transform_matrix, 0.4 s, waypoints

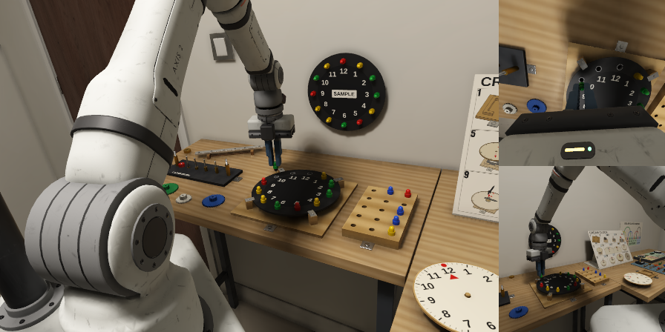R 474 406 79, -1 0 -100, 72 -70 0, 9. Base. Camera 84 -344 475, 35 83 -43, 89 -44 -13
matrix: 0.699 0.715 -0.005 0.474 0.715 -0.699 0.000 0.406 -0.003 -0.004 -1.000 0.079; gripper: 0.009
base: 0.000 0.000 0.000

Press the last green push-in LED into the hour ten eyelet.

matrix: 0.698 0.716 -0.004 0.474 0.716 -0.698 0.002 0.406 -0.001 -0.005 -1.000 0.075; gripper: 0.000
